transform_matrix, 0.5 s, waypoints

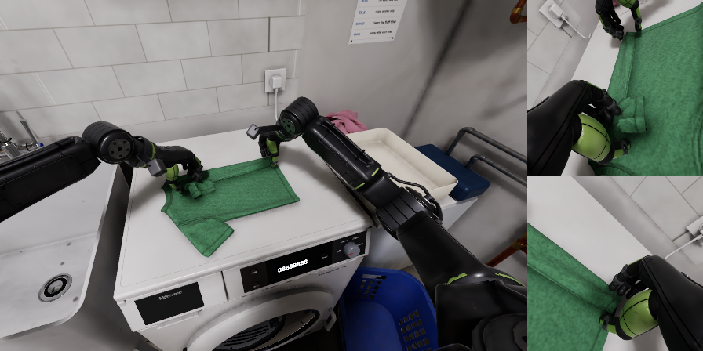R 625 -214 887, 5 0 -100, 99 11 5, 36, tips 15 21 124, 21 72 126, 4 73 125, -13 73 122, -28 75 109. L 580 27 893, 5 -6 -100, -58 81 -8, 36, tips 15 -21 124, 21 -72 125, 4 -73 125, -13 -73 122, -28 -75 109. Base. Head -18 42. Camera 103 -26 1314, 71 -23 -67, -31 -95 0
right matrix: -0.110 0.993 0.049 0.625 0.994 0.110 0.005 -0.214 0.000 0.050 -0.999 0.887; gripper: 0.036; thumb: 0.015 0.021 0.124; index: 0.021 0.072 0.126; middle: 0.004 0.073 0.125; ring: -0.013 0.073 0.122; little: -0.028 0.075 0.109
left matrix: -0.810 -0.585 0.046 0.580 -0.587 0.807 -0.062 0.027 -0.001 -0.077 -0.997 0.893; gripper: 0.036; thumb: 0.015 -0.021 0.124; index: 0.021 -0.072 0.125; middle: 0.004 -0.073 0.125; ring: -0.013 -0.073 0.122; little: -0.028 -0.075 0.109
base: 0.000 0.000 0.000
head: -0.315 0.732

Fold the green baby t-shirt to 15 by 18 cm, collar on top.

right matrix: -0.111 0.993 0.049 0.604 0.994 0.111 0.006 -0.217 0.000 0.050 -0.999 0.948
left matrix: -0.810 -0.584 0.046 0.558 -0.586 0.808 -0.062 0.023 -0.001 -0.077 -0.997 0.954; thumb: 0.015 -0.021 0.125; index: 0.021 -0.073 0.125
